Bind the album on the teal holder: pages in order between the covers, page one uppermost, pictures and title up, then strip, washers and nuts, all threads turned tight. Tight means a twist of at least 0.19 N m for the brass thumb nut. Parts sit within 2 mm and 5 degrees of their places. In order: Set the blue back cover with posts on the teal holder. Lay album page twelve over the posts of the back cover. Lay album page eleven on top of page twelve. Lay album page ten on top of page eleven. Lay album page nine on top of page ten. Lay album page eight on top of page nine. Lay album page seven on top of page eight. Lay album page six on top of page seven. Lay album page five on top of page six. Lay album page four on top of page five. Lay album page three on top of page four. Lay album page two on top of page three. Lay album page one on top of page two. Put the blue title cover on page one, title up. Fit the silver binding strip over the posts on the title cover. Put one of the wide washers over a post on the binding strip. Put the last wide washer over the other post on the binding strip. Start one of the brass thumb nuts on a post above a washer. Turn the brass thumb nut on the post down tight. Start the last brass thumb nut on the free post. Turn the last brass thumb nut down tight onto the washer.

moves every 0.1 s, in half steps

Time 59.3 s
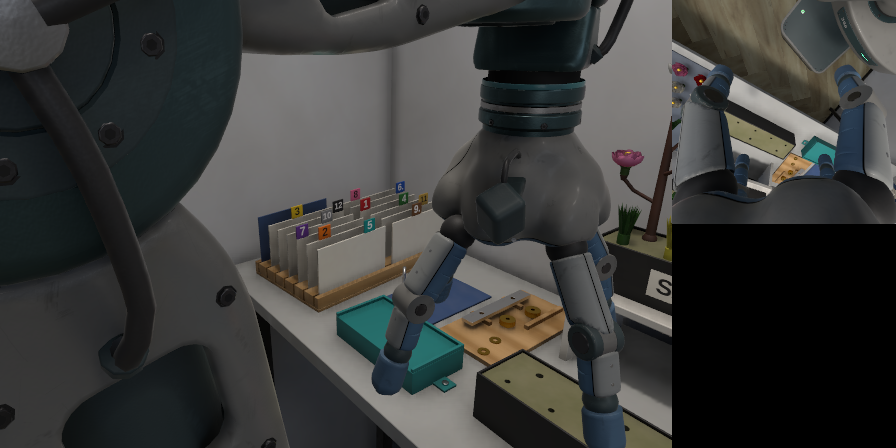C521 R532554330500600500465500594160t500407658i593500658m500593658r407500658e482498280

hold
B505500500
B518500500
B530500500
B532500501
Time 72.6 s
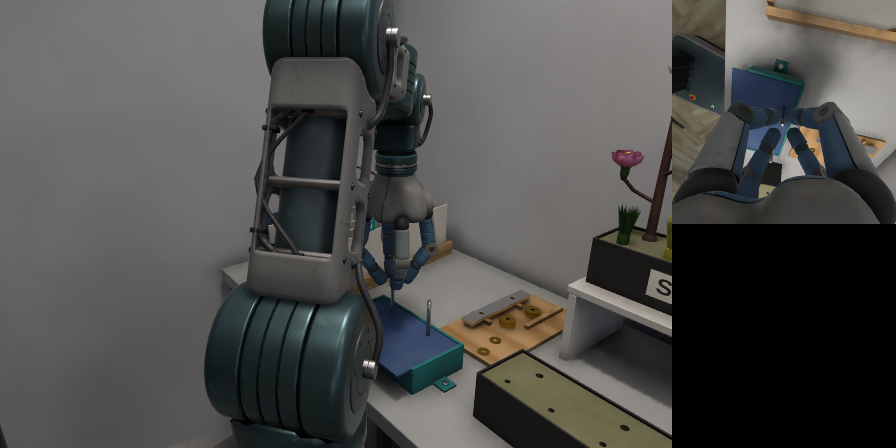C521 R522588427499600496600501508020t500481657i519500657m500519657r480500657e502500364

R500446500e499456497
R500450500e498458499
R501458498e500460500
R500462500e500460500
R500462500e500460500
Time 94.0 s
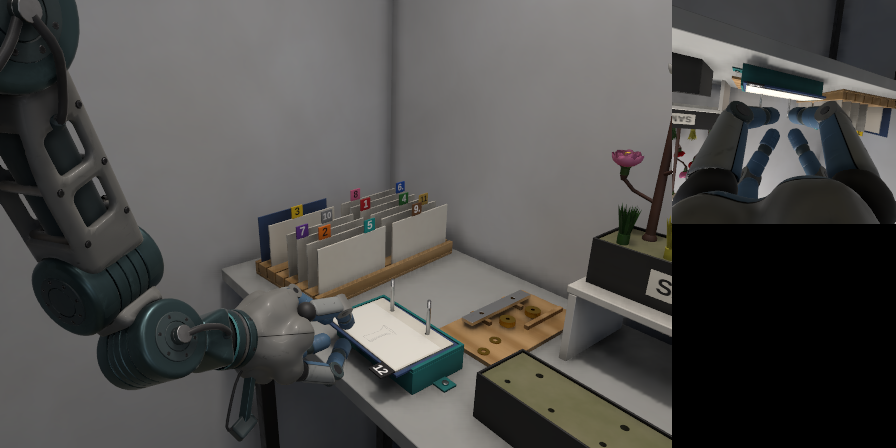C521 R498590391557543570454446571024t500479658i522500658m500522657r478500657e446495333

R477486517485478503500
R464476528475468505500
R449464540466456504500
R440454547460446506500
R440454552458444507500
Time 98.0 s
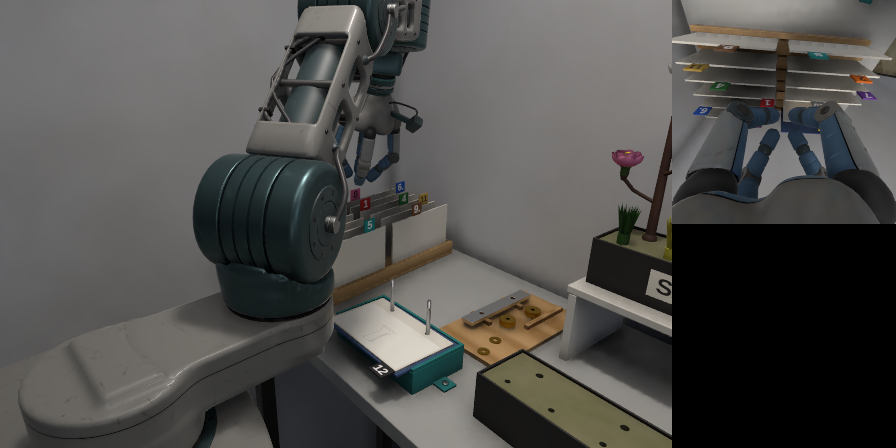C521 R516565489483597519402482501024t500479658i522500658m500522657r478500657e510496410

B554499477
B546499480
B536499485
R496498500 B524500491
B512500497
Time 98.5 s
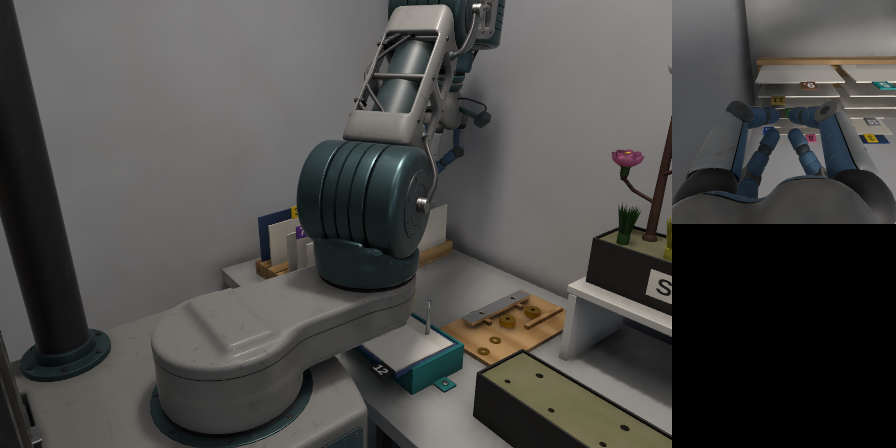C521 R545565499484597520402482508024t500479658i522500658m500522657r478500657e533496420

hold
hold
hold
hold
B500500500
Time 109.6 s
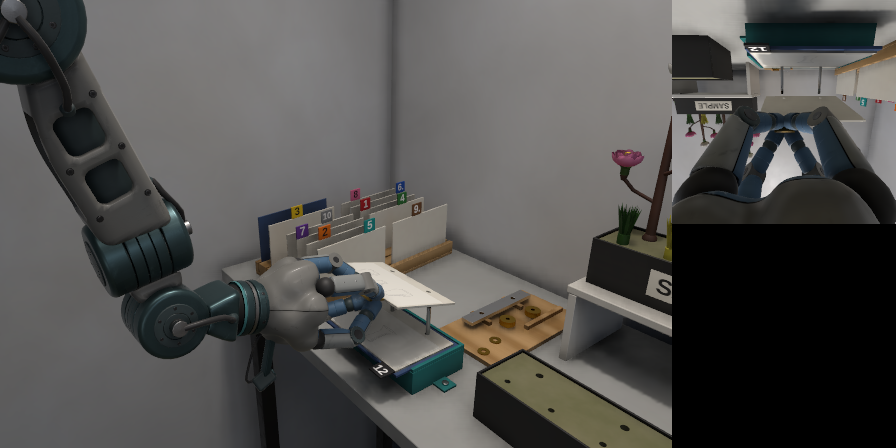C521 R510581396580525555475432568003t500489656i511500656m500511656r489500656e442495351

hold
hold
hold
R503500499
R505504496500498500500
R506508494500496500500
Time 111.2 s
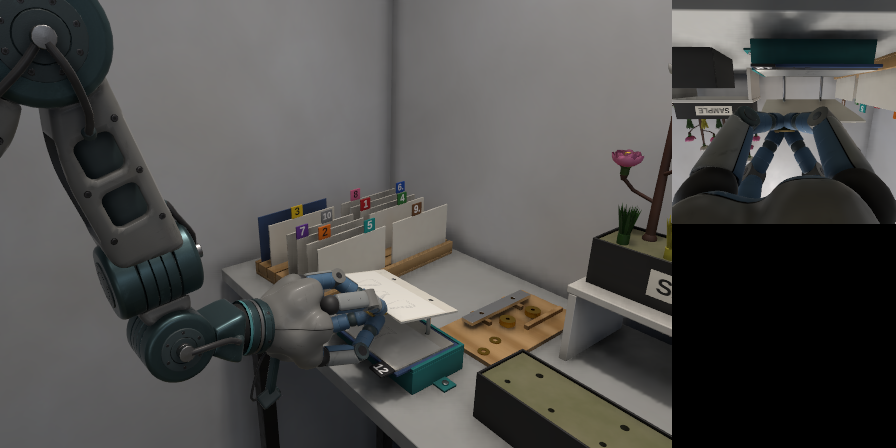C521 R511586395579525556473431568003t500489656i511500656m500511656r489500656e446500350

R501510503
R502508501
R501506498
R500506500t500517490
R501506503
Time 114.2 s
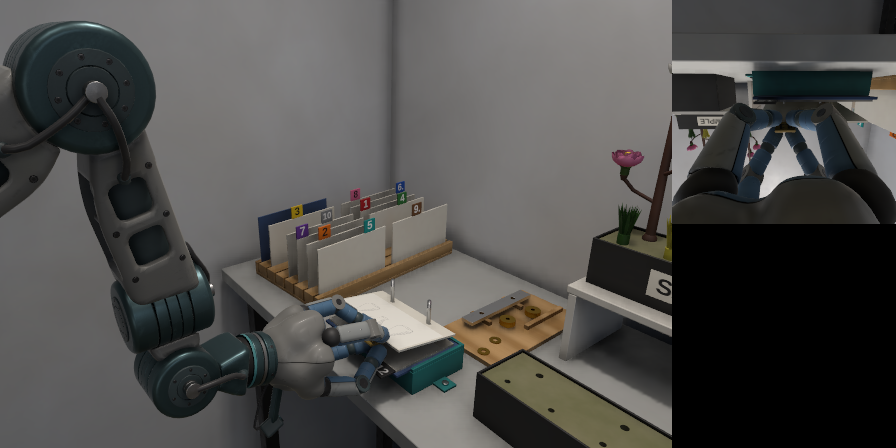C521 R511596394579525556473432568017t500482657i518500657m500517656r483500656e451509354

R479500484t500495501m500506501
R470498479i502500500r497500501
R462496482497496501500
R455486503486482501500
R452476526476468503500r501500500e465442447
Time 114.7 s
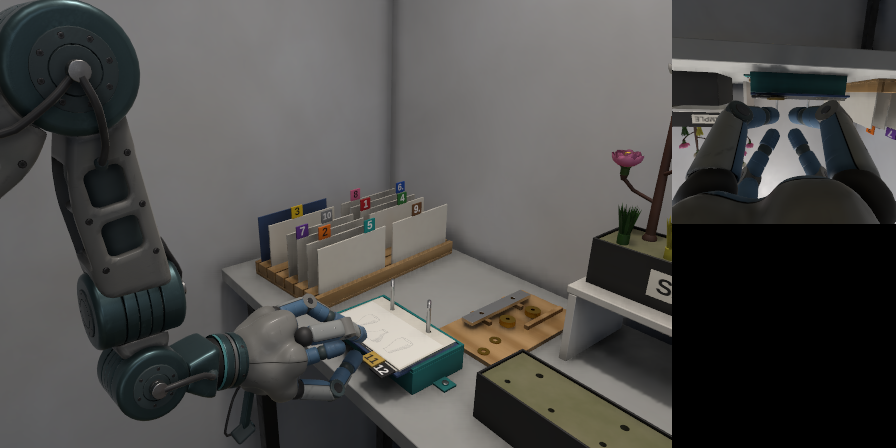C521 R501595393574530561468436570024t500478657i522500657m500522657r478500657e449505353

R447468539468458505500e455428407
R438462548460452506500e449424397
R430456558458446507500
R429456564458442507500
R430456562458442507500
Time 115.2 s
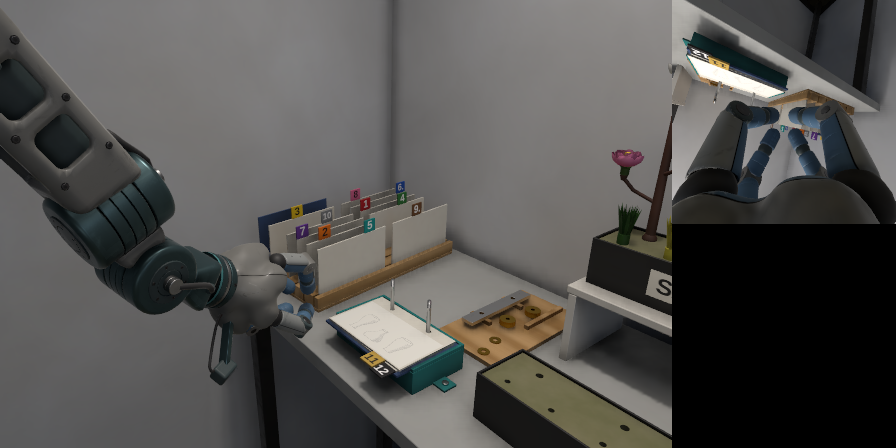C521 R484585407541557571439459568024t500478657i522500657m500522657r479500657e436488332

R433454561458444507500
R432454563458444507500
R433456561458444507500
R434456562458444507500
R434458564456444506500
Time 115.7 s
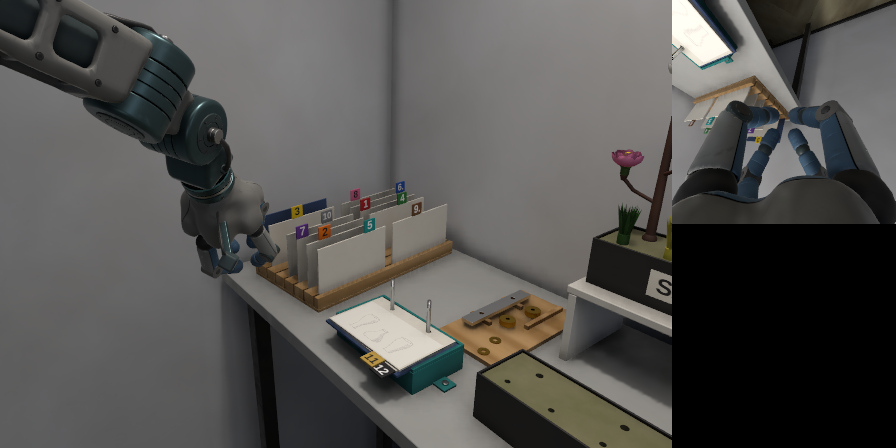C521 R465574423504584555412477542024t500478657i522500657m500522657r479500657e430484333

R433458566456446506500
R433458566458446507500
R439464558463452505500
R453474545470462504500
R471484528481476501500
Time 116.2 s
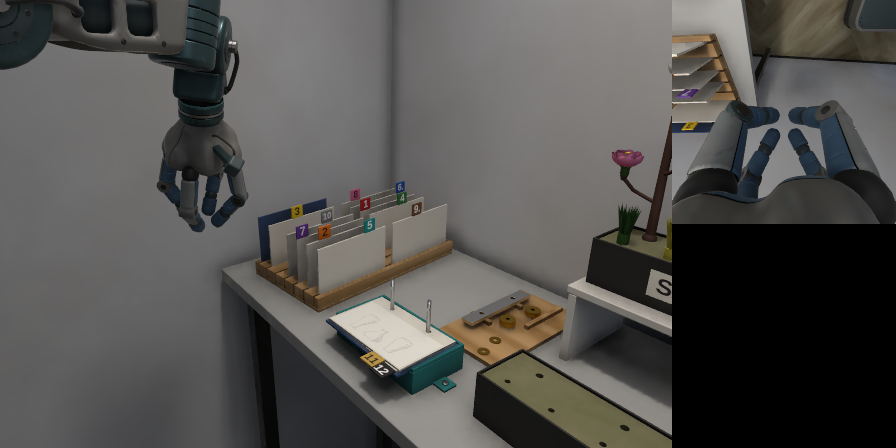C521 R449565436484596522402482509024t500478657i522500657m500522657r479500657e431493357

R492494511491488500500
hold
hold
hold
B504500503
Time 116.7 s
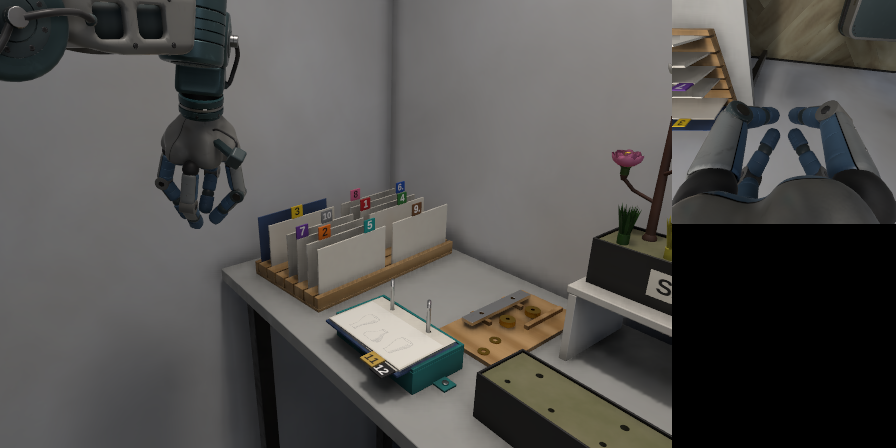C521 R449565437484597519402482506024t500478657i522500657m500522657r479500657e431496362

B516500512
B531501525
R500504504 B543501535
R498504504 B550502538
B549502537
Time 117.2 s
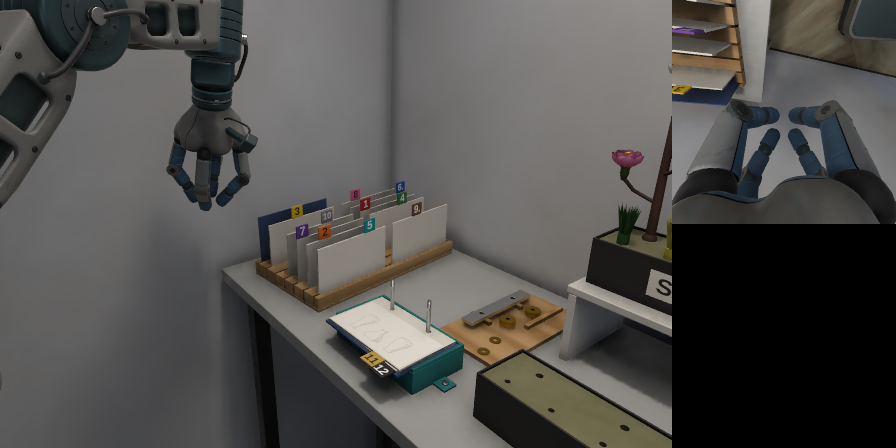C521 R446565460481597517402482495024t500478657i522500657m500522657r479500657e437496380

B541501532
B529501521
B514500509
R502496496 B510500495
R500496496 B520500482
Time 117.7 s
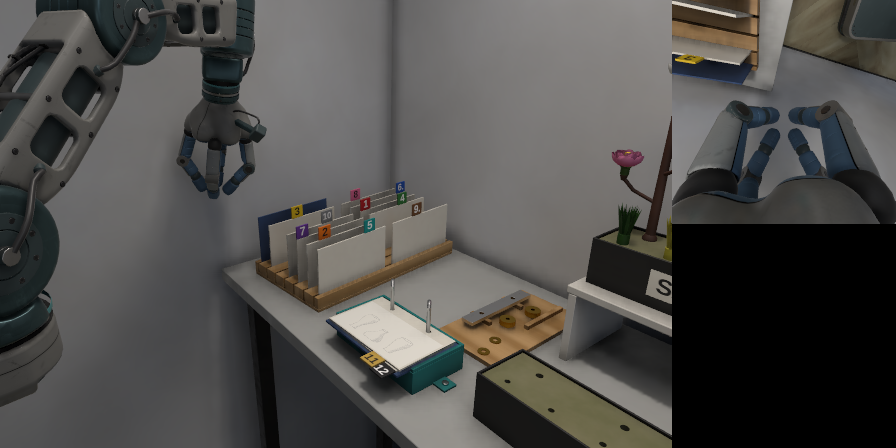C521 R448564472481597517402482491024t500478657i522500657m500522657r479500657e442496395

B536499470
R509506505499502502500 B548498460
R507502499 B552498458
B548498463
B538499471
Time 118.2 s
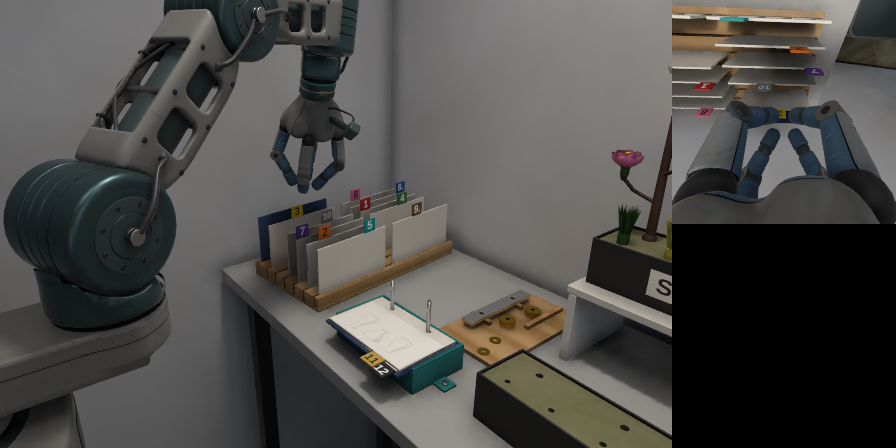C521 R490565478483597519402482506024t500478657i522500657m500522657r479500657e471496402

B524499482
R494496499
R494496499
hold
hold
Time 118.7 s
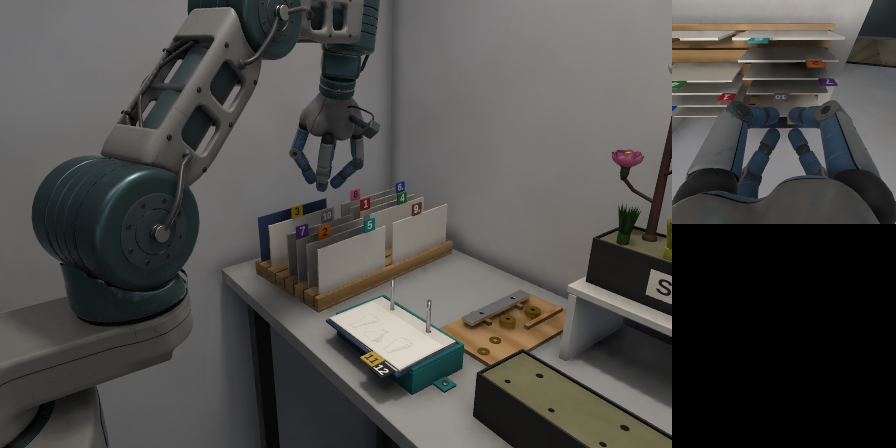C521 R495565479484597520402482507024t500478657i522500657m500522657r479500657e478496404

hold
hold
hold
hold
hold
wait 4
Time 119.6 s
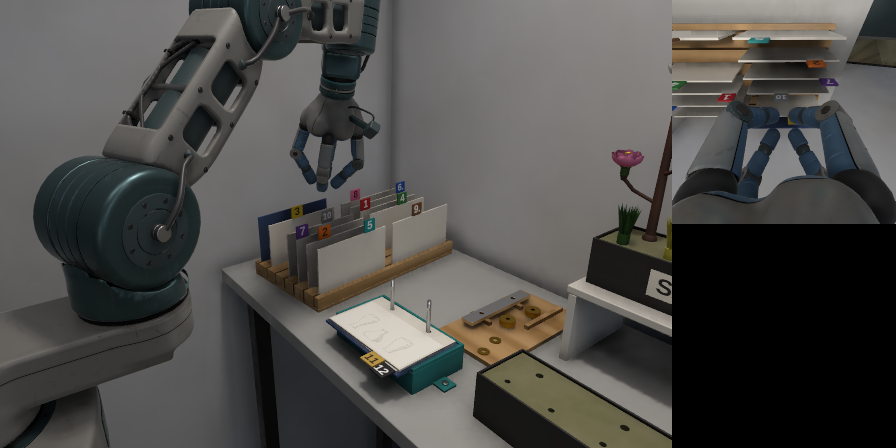C521 R495565479484597519402482507024t500478657i522500657m500522657r479500657e478496404

R500506500498500499500
R502532505486500488500
R501560510474500477500
R496568512472500476500
R498562508478500481500
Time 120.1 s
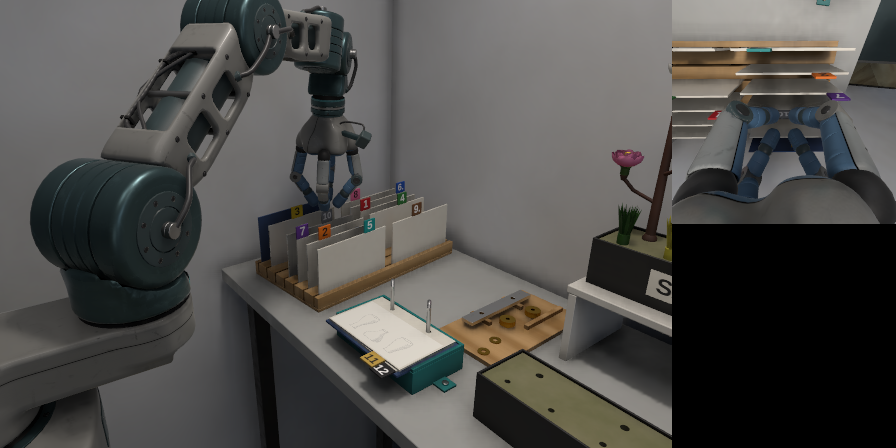C521 R496577480496600503401496509024t500478657i522500657m500522657r479500657e473501410

R501546503
R500530500497500494500
R501514498
hold
R500500500
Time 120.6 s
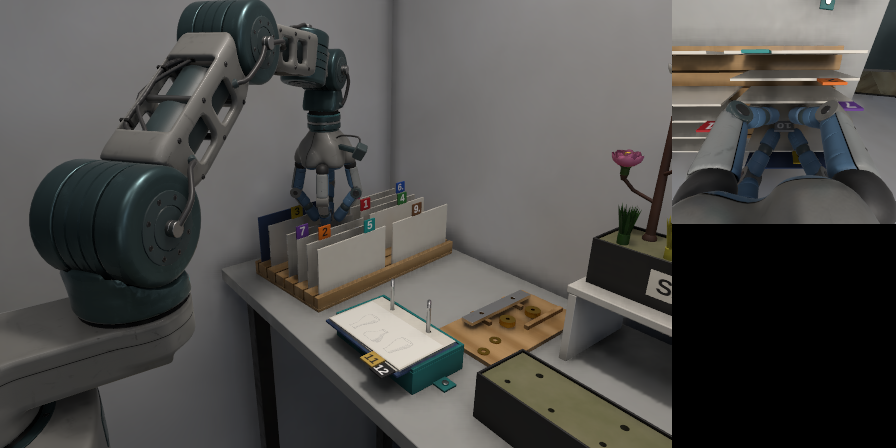C521 R496583480500600500400500509024t500478657i522500657m500522657r479500657e470504414

hold
Rt500505500i496500500m500495500r505500500
hold
Rt500505500i496500500m500495500
Rt500505500i496500500m500495500r505500500
Rt500505500i496500500m500495500r505500500
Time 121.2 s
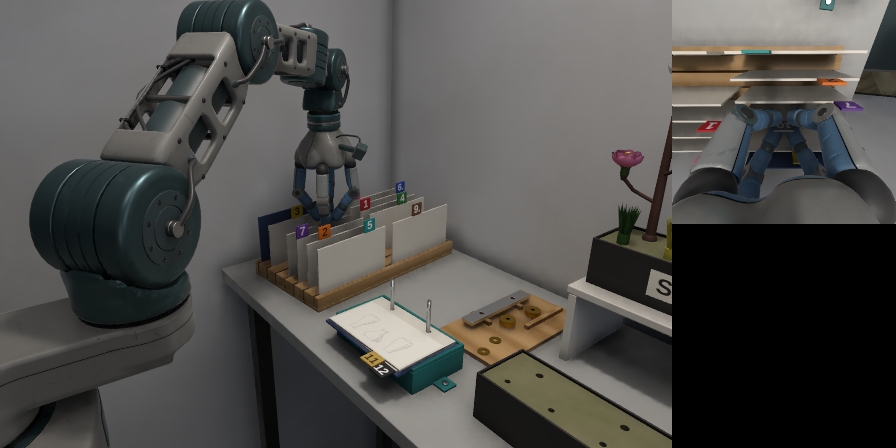C521 R496583480500600500400500509013t500484658i517500657m500516657r484500657e470504414

Rt500505500i496500500m500495500r505500500
Rt500501500i496500500m500495500r501500500
Ri495500500m500500499
Rt500506497i494500497m500492496r508500496
R500500500t500516491i481500488m500479487r522500487
Rt500523486i471500479m500468478r533500478
Rt500523485i469500477m500466476r534500476
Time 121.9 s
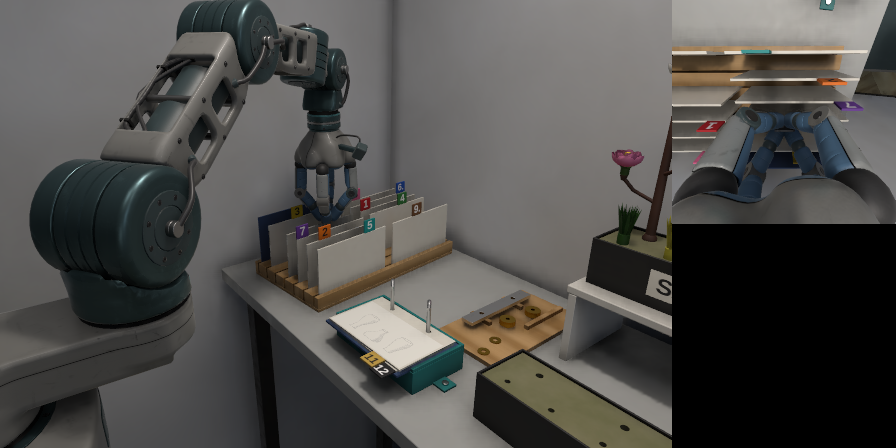C521 R496583480500600500400500509004t500489657i512500656m500511657r488500657e470504414

Rm500468476
Rr532500476
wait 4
R500496500
R500478500
R501460498501500503500
R510452490510500510500
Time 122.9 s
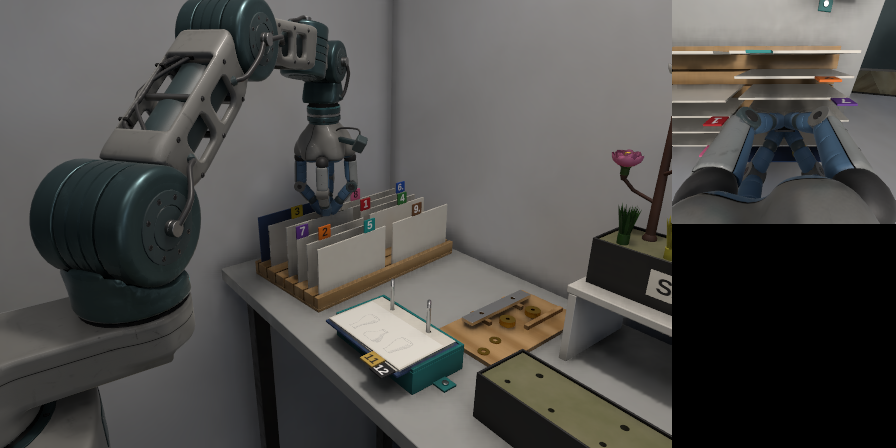C521 R496578480499600501400499509003t500489657i511500656m500511657r489500657e470502413

R519452481521500516500
R528446470530502525500
R528440465536500531500
R530428462538500534500
R528422461538500534500
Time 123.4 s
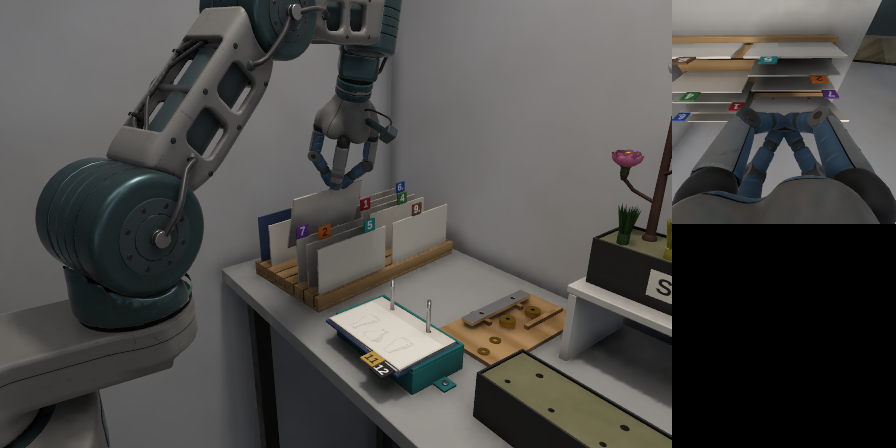C521 R502562474479594527403477507003t500489657i511500656m500511657r489500657e483496398

R521434466530500528500
R512456470523498521500
R502480483513498514500
hold
R496502498
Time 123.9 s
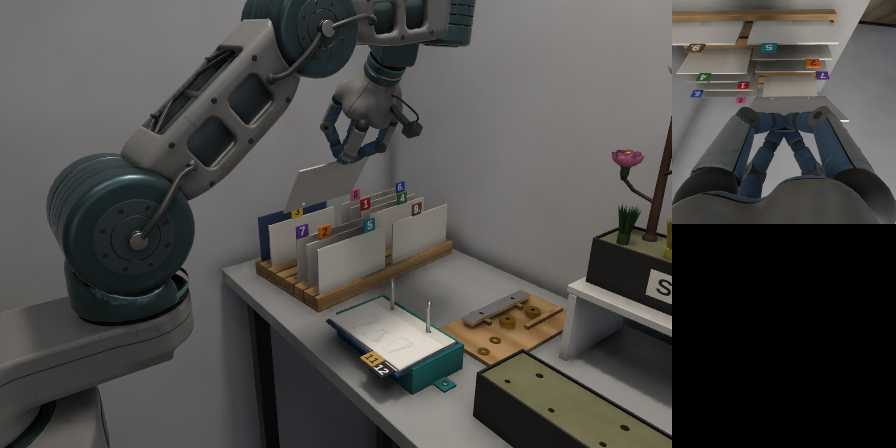C521 R505551469466584543407462501003t500489657i511500656m500511657r489500657e493500394

hold
hold
hold
B497500500
B488500500
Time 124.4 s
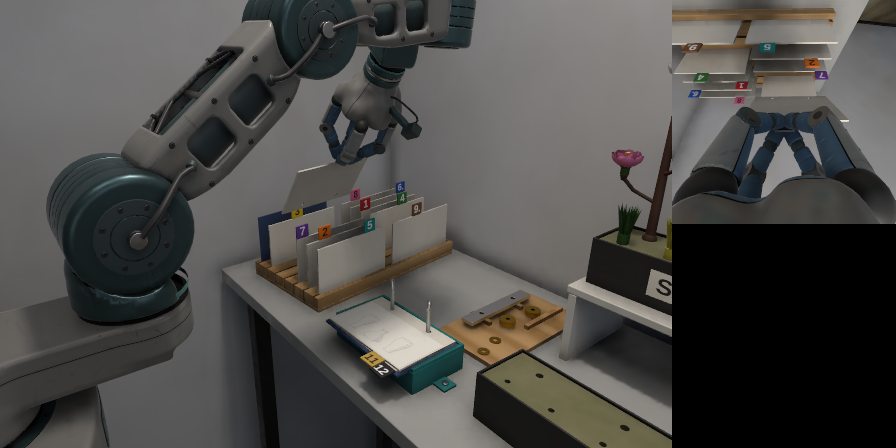C521 R505552469465584543408462501003t500489657i511500656m500511657r489500657e492500394

B475500499
B462500494
B452501490
Rt500521487m499468476 B445502490
Rm499468476 B441502491
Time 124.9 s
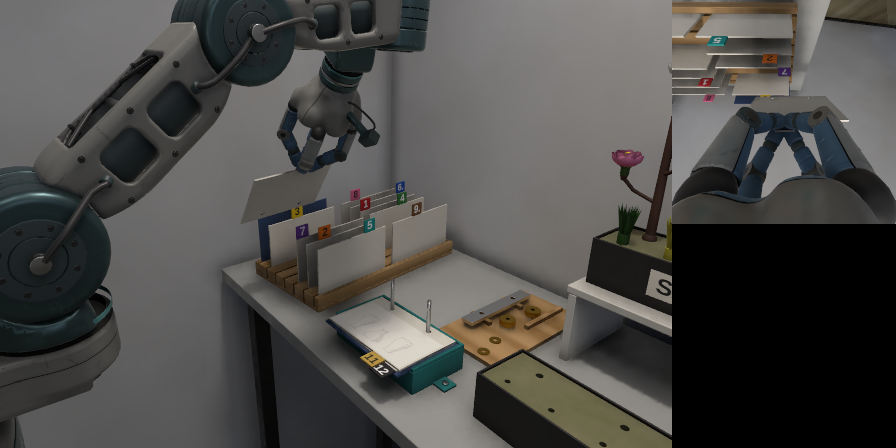C521 R486552456465584542408462500003t500489657i511500656m500511657r489500657e475500381

Rm499468476 B439502494
Rm499468476 B440502496
Rm499468476 B445502497
Rm499468476 B452502498
Rm499468476 B462502500
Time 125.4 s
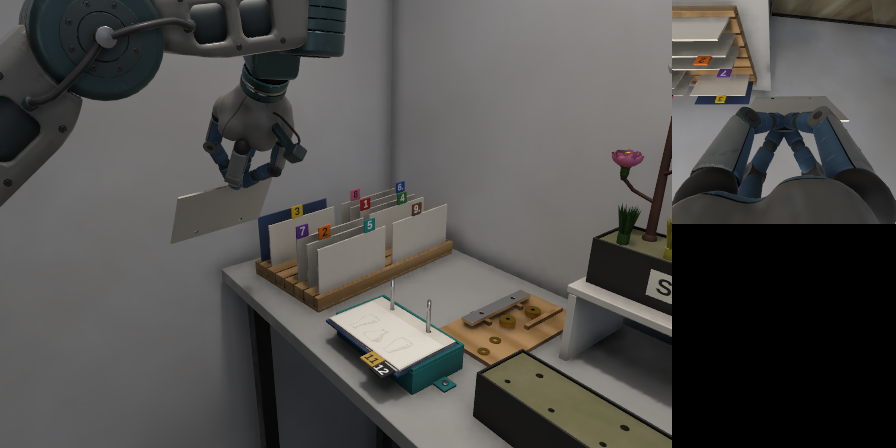C521 R463551435466584543408462501003t500489657i511500656m500511657r489500657e451500361

Rm498468476 B473502501
Rm498468476 B486502503
Rm498468476
Rm498468476
Rm498468476
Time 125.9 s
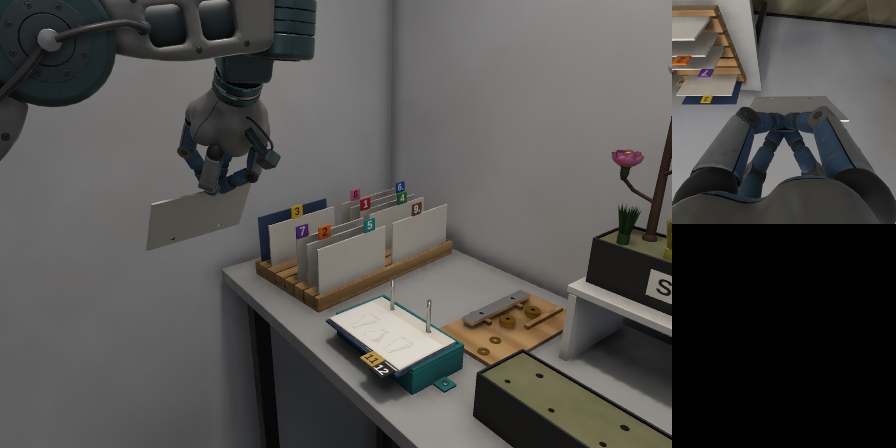C521 R457552431466584543408462501003t500489657i511500656m500511657r489500657e444500356

Ri470499478m498468476r532499476
Ri470499478m498468476r532499476
Rt499521487i470499478m498468476r532499476
Rt499521487i470499478m498468476r532499476
Rt499521487i470499478m498468476r532499476
Rt499521487i470499478m498468476r532499476
Rt499521487m498468476r532499476
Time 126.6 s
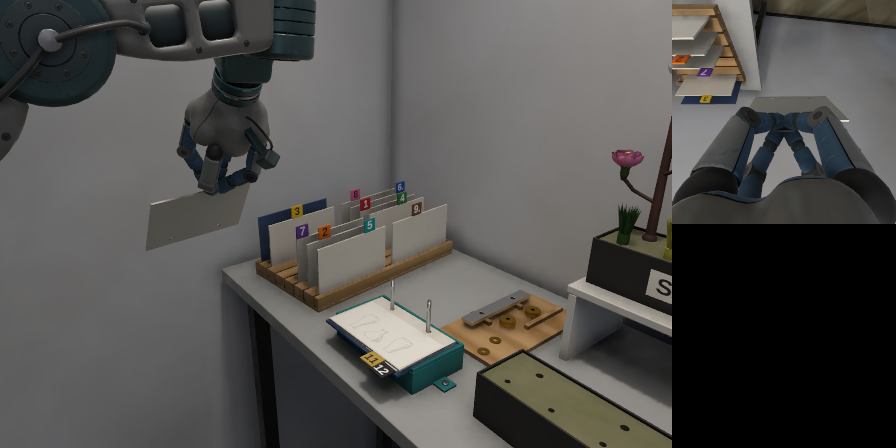C521 R457551431466584543408462501003t500489657i511500656m500511657r489500657e444500356

R502498501502502501500t499521487i470499477m498468476r532499476 B500500500
R512504495506512501500t499521487i470499477m498468476r532499476e485458449
R523512483510524499500t499521487i470499477m498468476r532499476e470436418
R532514470513528498500t499521487i470499478m498468476r532499476e467442418
R538516473515534497500t499521487i470499478m498468476r532499476e466452429
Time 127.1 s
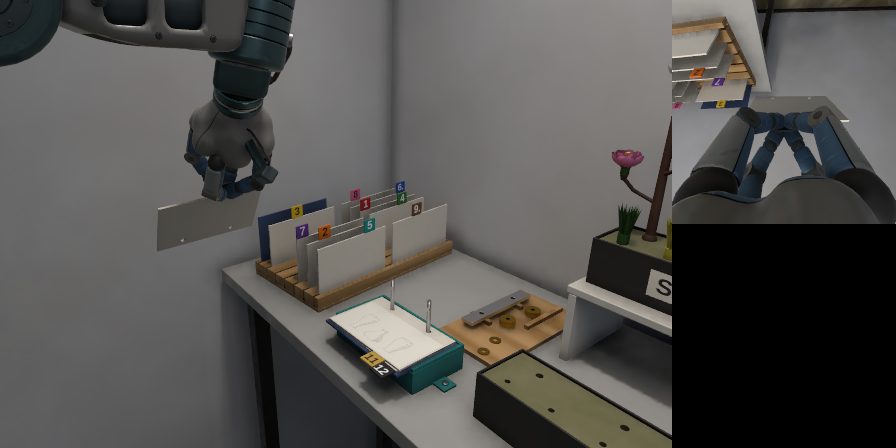C521 R461553429472580552409461511003t500489657i511500656m500511657r489500657e440491344

R545522472518544496500t499521487i470499478m498468476r532499476e464456428
R549522463521550495500t499521487i470499478m498468476r532499476e466464429
R553522461522550496500t499521487i470499478m498468476r532499476
R553526465522550496500t499521487i470499478m498468476r532499476
R552526467521552495500t499521487i470499478m498468476r532499476
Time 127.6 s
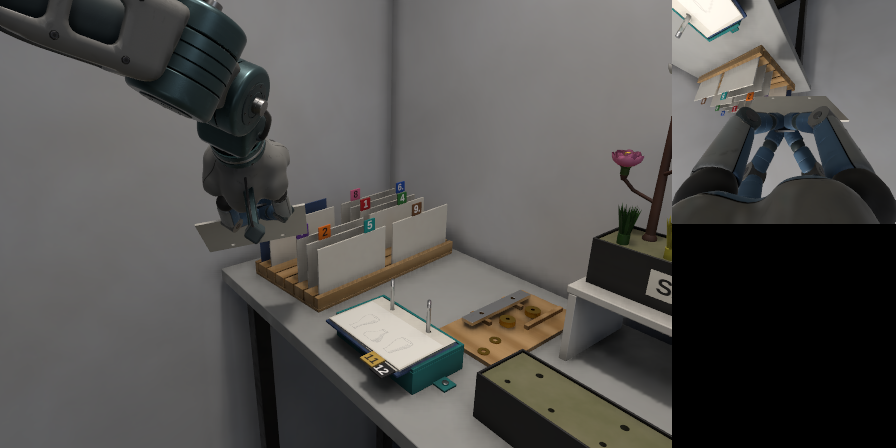C521 R475559421501569573419458541003t500489657i511500656m500511657r489500657e432482328

R550524466521552495500t499521487i470499478m498468476r532499476
R549524468522550496500t499521487i470499478m498468476r532499476
R548526469522550498500t499521487i470499478m498468476r532499476
R550526470522550498500t499521487i470499478m498468476r533499476
R550524470522550498500t499521487i470499478m497468476r533499476
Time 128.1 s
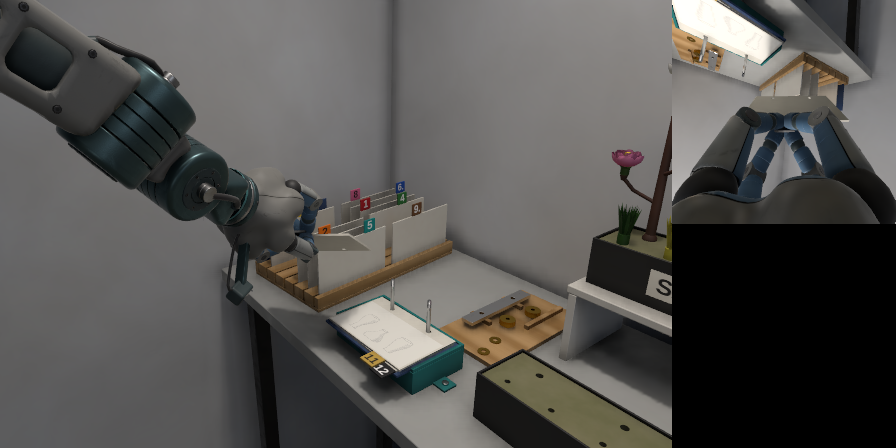C521 R489566412538553576443449565003t500489657i511500656m500511657r489500657e430481327

R550526470522550498500t499521487i470499478m497468476r533499476
R549526472522550496500t499521487i470499478m497468476r533499476
R546526475521548495500t499521487i470499478m497468476r533499476
R542528477521544495500t499521487i470499478m497468476r533499476
R538532480521540495500t499521487i470499477m497468476r533499475
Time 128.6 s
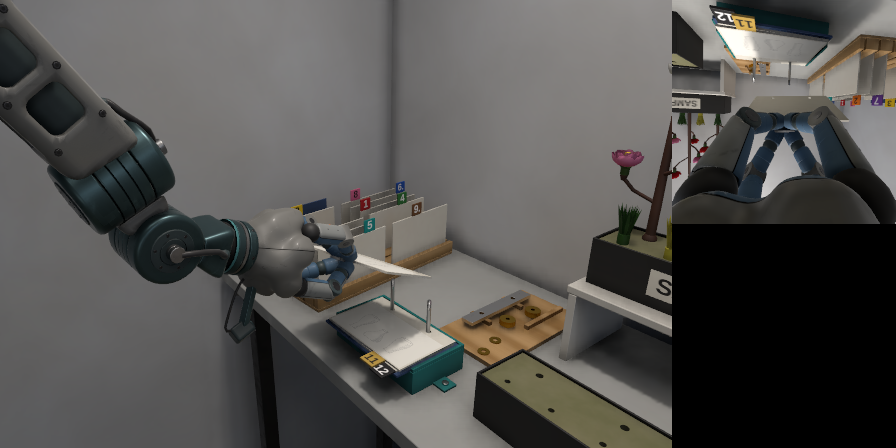C521 R503572404570538561471437572003t500489657i511500656m500511657r489500657e432484341

R526536485518528492500t499521487i470499477m497468476r533499475
R511540492513516489500t499521487i470499478m497468476r533499475
R503536495510508490500t499521487i470499478m497468476r533499475
R499526497507504492500t499521487i470499478m497468476r533499475
R498512499t499521487i470499478m497468476r533499475
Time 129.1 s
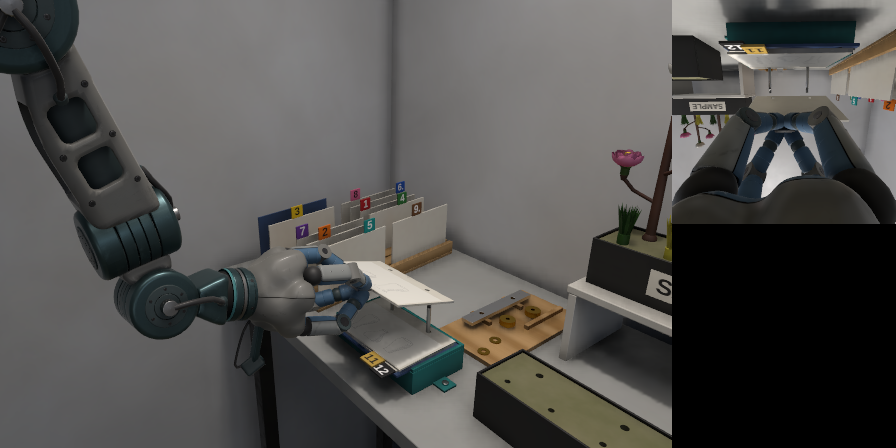C521 R507581401580525554476431568003t500489657i511500656m500511657r489500657e438495357

R500504500501500498500t499521487i470499478m497468476r533499475
Rt499521487i470499478m497468476r533499475
R500500500t499521487i470499478m497468476r533499475
Rt499520487i470499478m497468476r533499475
Rt499520487i470499478m497468476r533499475
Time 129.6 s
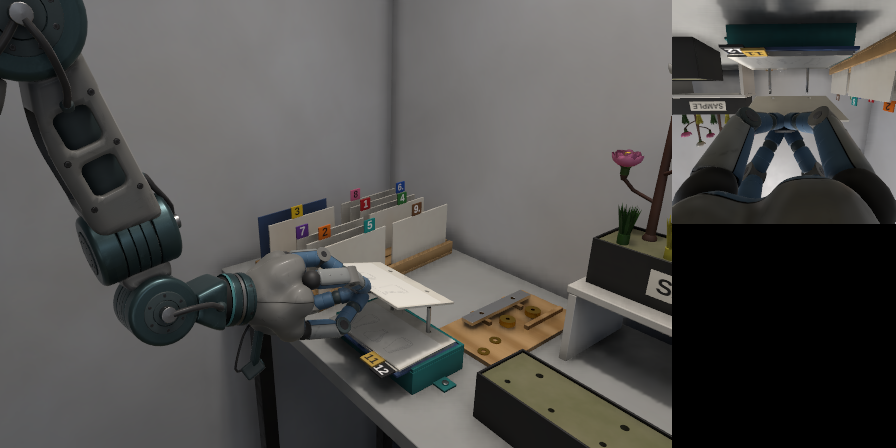C521 R506581401580524554475431568003t500489657i511500656m500511657r489500657e438496358

Rt499520487i470499478m497468476r533499475
Rt499520487i470499478m497468476r533499475
R500500500t499520487i470499478m497468476r533499475
R501502498t499520487i470499478m497468476r533499475
R505506496t499520488i470499478m497468476r533499475
R506508494501502498500t499520488i470499478m497468476r533499475
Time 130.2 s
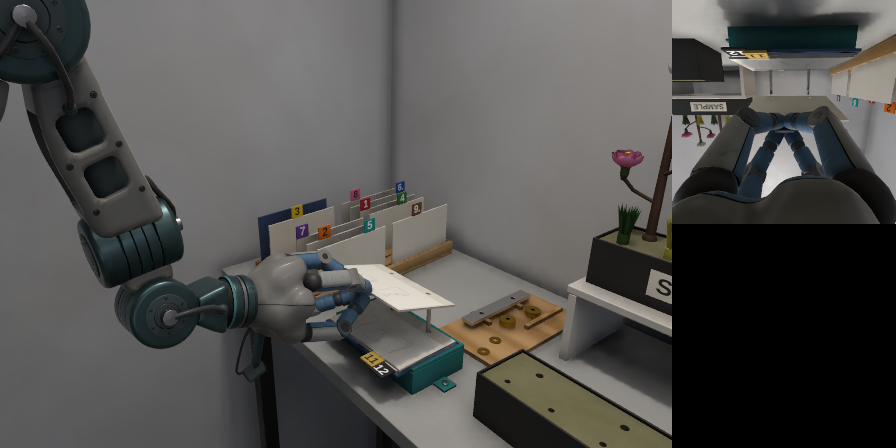C521 R507582401580524554475431568003t500489657i511500656m500511657r489500657e439496358

R504508493t499520488i470499478m497468476r533499475
R502510496t499520487i471499478m497468476r533499475
R501508498t499520487i471499478m497468476r533499475
R499508502t499520488i471499478m497468476r533499475
R499508502t499520488i471499478m497468476r533499475
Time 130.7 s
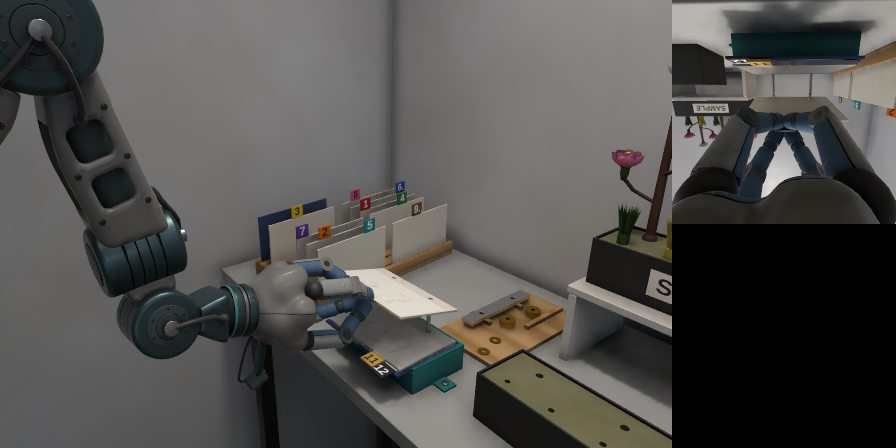C521 R507584400581524554475431568003t500489657i511500656m500511657r489500657e441498359

R500510500t499520488i471499478m497468476r533499475
R501510498t499520487i471499478m497468476r533499474
R501510498t499521487i471499478m497468476r533499474
R500510500t499521487i471499478m497468476r533499474
R499508502t499520487i471499478m497468476r533499475
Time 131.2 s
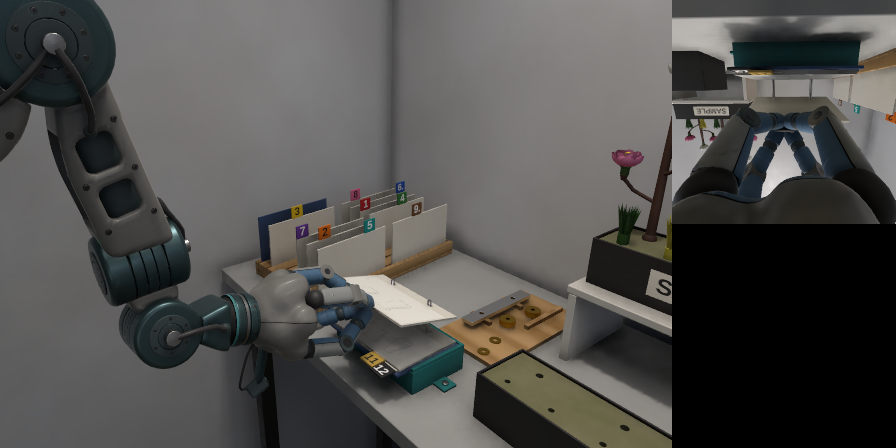C521 R507587400581524554475431568003t500489657i511500656m500511657r489500657e442501360

R499506502t499520487i471499478m497468476r533499475
R500508500t499520487i471499478m497468476r533499475
R501506498t499520487i471499478m497468476r533499475
R501506498t499520488i471499478m497468476r533499475
Rt499520488i471499478m497468476r533499475
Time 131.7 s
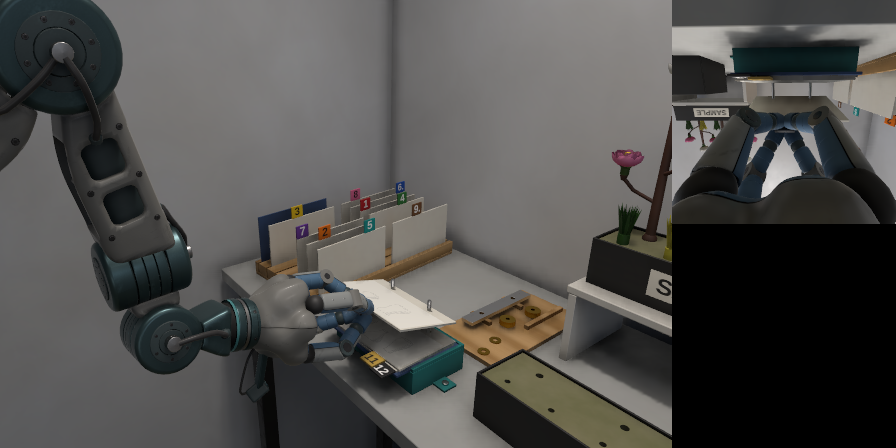C521 R507589400581524554475431568003t500489657i511500656m500511657r489500657e443502361

R500502500t499520488i471499478m497468476r533499475
Rt499520487i471499478m497468476r533499475
Rt499520487i471499478m497468476r533499475
Rt499518489i473499481m497471479r530499478
R500510500t500508496i487499493m498486492r515499492
R500522500t500499500i501500500m500501500r499500500
R500530500t500497500i503500500m500503500r497500500
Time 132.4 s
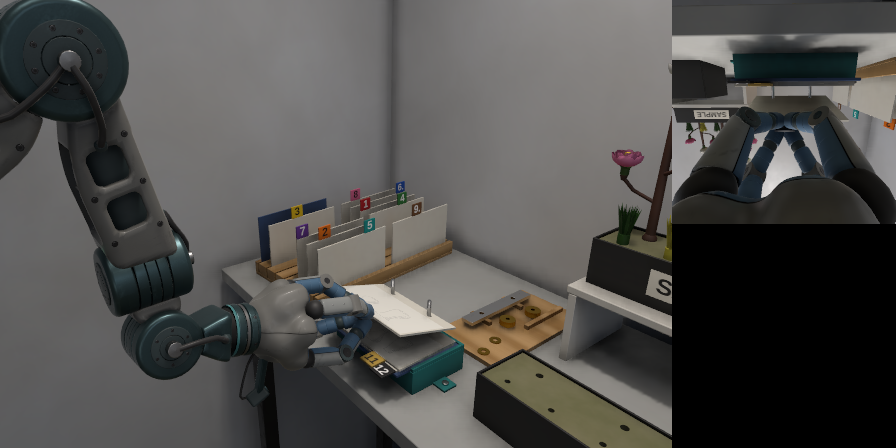C521 R507591400581524554475431568005t500488657i512500657m500512657r488500657e444505362

R500532500t500496500i504500500m500504500r496500500
R499524502t500492500i509500500m500508500r492500500
Rt500491500i510500500m500509500r491500500
R491500495t500494500i507500501m500506500r494500500
R483498486i502500500
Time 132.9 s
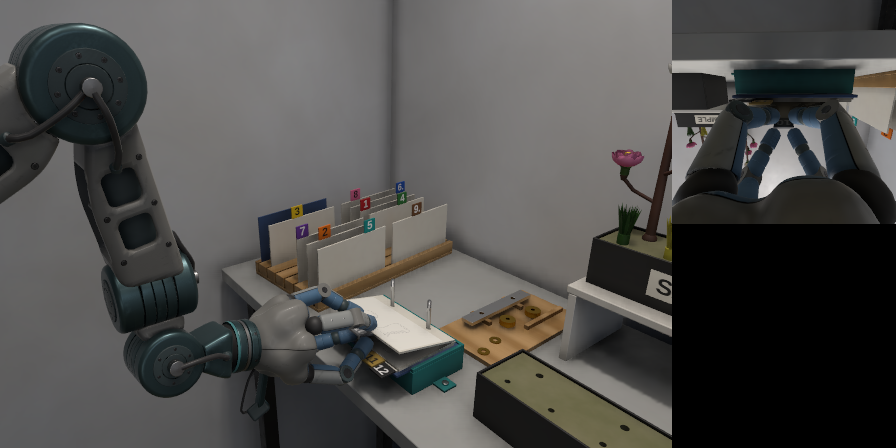C521 R507596400581524554475431568024t500478657i522500657m500521657r479500657e446509364

R472500480500498500500t500500501i499500500
R464498478498496499500t500501500i497500499m500497499r503500499
R465492490493490501500t500507497i490500496m500489495r511500495
R471484507485480503500t500501500i500500501m500500501r500500501
R478480515478474502500t500499501e477450449
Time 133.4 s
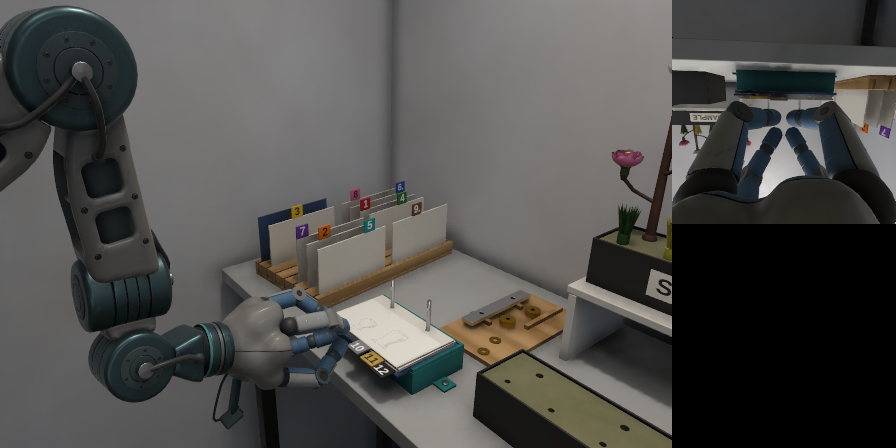C521 R498594398576528559470435570015t500482656i517500655m500516655r484500655e444505362

R480478516476472503500m500506503e472446417
R474476522475468505500i502500501m500503501r497500501e470448391
R470474527474464506500
R468470530472460505500
R462464536465454506500
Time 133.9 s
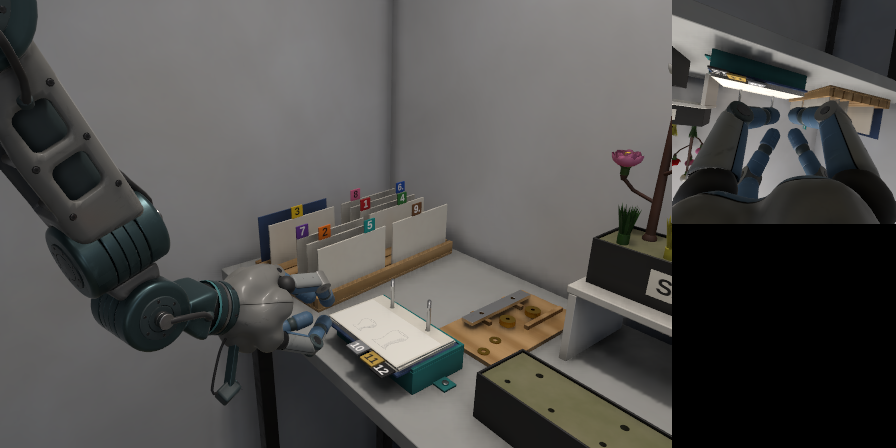C521 R491588403557545569451451572024t500479658i521500657m500521658r478500658e437492338

R457458545459446508500
R456456547458442507500
R459456546458442507500
R461456547458444507500
R460456549458444507500
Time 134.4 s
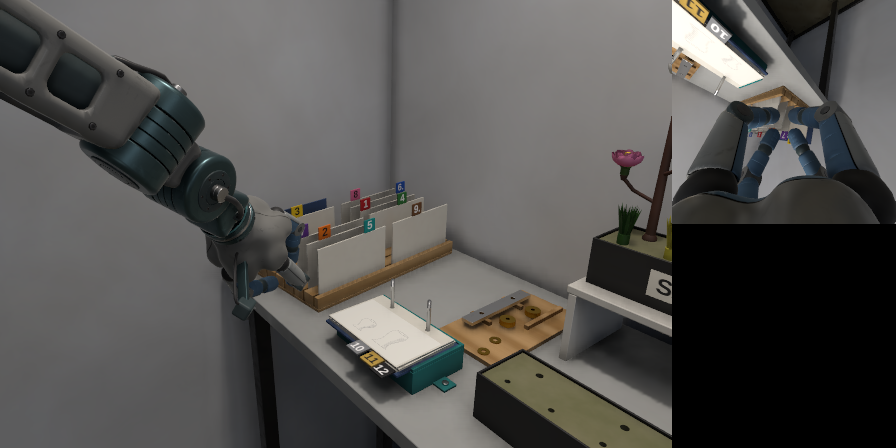C521 R479578415519574565421472555024t500479658i521500657m500521658r478500658e433486328

R458456548457444508500
R458458548457444508500
R460458549458444507500
R460462549459446505500
R467470539466456504500
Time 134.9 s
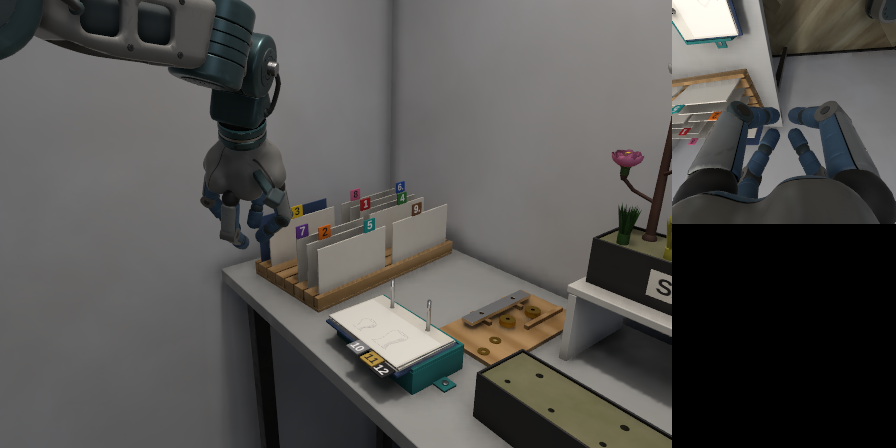C521 R467567427488594533404481519024t500479658i521500657m500522658r478500658e437493348

R479480527476470503500
R493492510488484501500
R497500501496494500500
hold
hold
